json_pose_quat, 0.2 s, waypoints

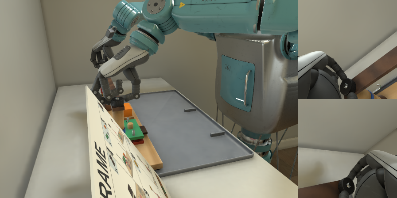R 652 -108 186, 1 0 -100, 66 -75 1, 13, tips 16 27 107, 17 66 108, 6 44 63. L 650 234 188, 0 0 -100, -99 -12 0, 18, tips 18 -24 107, 17 -69 108, 7 -45 64. Base. Camera 708 698 384, -26 -89 -37, -96 28 -1
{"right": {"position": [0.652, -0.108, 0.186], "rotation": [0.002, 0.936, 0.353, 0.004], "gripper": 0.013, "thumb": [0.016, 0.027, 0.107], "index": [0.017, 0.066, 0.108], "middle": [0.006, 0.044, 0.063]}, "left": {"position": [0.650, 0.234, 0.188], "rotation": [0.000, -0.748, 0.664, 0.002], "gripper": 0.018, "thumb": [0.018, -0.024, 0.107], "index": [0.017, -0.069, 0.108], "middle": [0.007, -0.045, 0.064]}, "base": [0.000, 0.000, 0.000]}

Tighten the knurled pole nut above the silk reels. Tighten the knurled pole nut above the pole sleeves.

{"right": {"rotation": [0.001, 0.936, 0.351, 0.003], "gripper": 0.000, "thumb": [0.018, 0.034, 0.103], "index": [0.018, 0.057, 0.104]}, "left": {"position": [0.650, 0.234, 0.189], "rotation": [0.000, -0.888, 0.459, 0.002], "thumb": [0.017, -0.024, 0.107], "middle": [0.007, -0.045, 0.070]}}
